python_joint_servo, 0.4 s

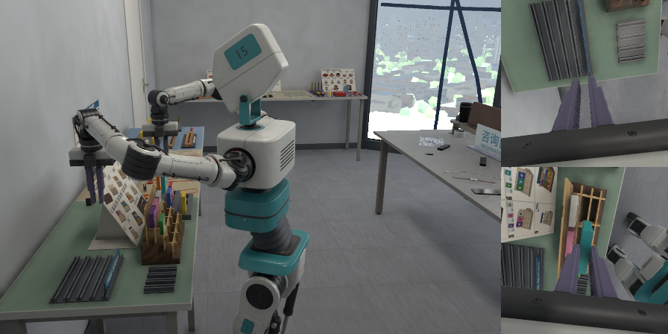R joints 126 10 -107 84 -53 86 -48, 434 -4 326, 0 0 -100, -91 -42 0, 15. L joints 127 61 -111 93 108 -101 -35, 451 370 322, 1 -1 -100, -91 -42 -1, 14. Torso joints 393. Base. Camera -471 1466 864, 33 -89 -31, -94 -34 0
right.servo_j([2.202, 0.169, -1.867, 1.458, -0.930, 1.498, -0.831])
right.gripper.move(0.015)
left.servo_j([2.225, 1.064, -1.931, 1.619, 1.888, -1.766, -0.609])
left.gripper.move(0.014)
torso.move(0.393)
base.move(0.000, 0.000, 0.000)

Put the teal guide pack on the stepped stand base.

right.servo_j([2.108, 0.082, -1.914, 1.512, -1.001, 1.345, -0.732])
right.gripper.move(0.000)
left.servo_j([2.226, 1.065, -1.930, 1.619, 1.889, -1.767, -0.609])
